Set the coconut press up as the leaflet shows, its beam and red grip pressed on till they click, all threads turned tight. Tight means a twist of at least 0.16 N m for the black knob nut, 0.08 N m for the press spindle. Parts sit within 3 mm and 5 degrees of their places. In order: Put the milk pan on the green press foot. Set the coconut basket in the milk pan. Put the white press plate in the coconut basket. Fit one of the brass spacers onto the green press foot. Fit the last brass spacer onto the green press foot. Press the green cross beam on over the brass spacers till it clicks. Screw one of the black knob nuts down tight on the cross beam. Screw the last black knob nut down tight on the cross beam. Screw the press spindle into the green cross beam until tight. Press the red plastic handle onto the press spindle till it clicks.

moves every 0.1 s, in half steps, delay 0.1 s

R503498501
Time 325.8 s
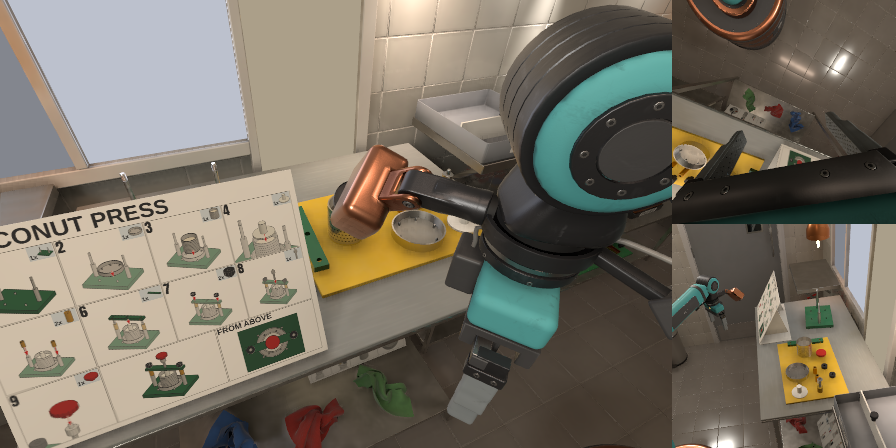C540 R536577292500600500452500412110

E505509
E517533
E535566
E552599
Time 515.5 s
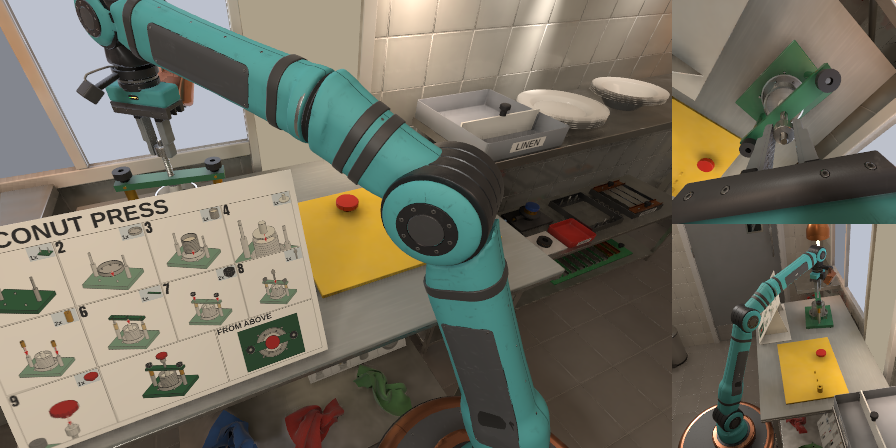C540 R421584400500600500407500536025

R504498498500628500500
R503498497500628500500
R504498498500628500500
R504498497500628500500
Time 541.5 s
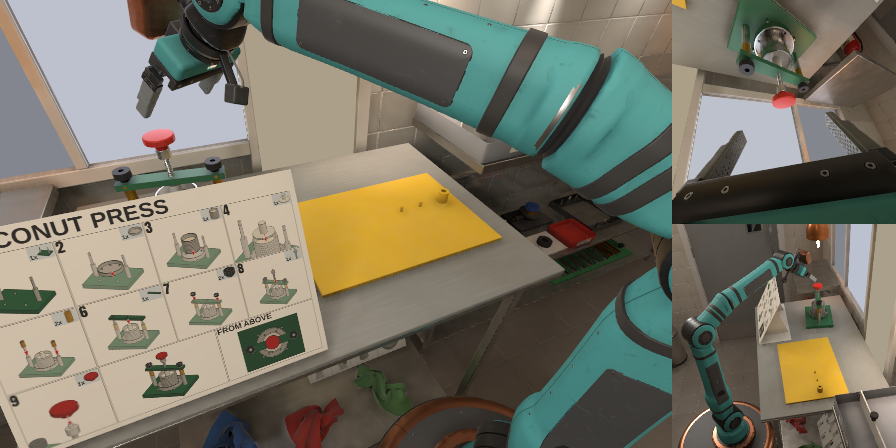C540 R438553390439571536449500414110

hold
hold
hold
hold
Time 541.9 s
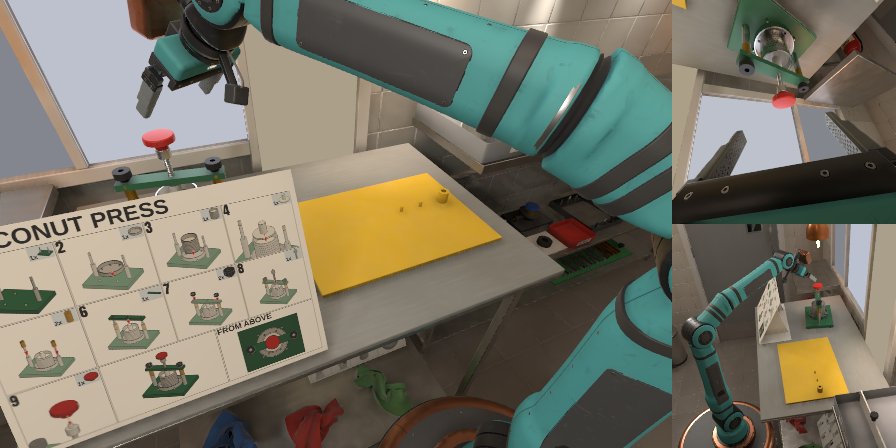C540 R438553390439571536449500414110

hold
hold
hold
hold
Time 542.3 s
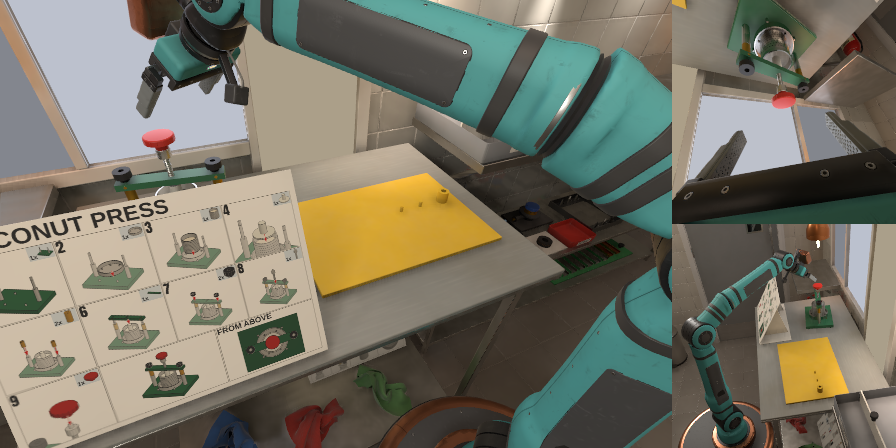C540 R438553390439571536449500414110

done
